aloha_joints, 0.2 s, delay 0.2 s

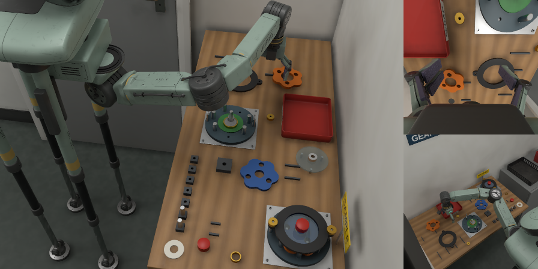R joints 21 108 -85 87 -72 96 -23, 724 223 123, -1 -1 -100, -100 0 1, 113. Torso joints 592. Base. Camera 666 -957 1140, -10 65 -76, 99 15 0
[0.373, 1.877, -1.480, 1.516, -1.258, 1.684, -0.394, 0.94, 0.592, 0.000, 0.000, 0.000]

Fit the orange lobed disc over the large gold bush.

[0.063, 1.854, -1.566, 1.096, -1.322, 1.704, -0.518, 1.00, 0.592, 0.000, 0.000, 0.000]
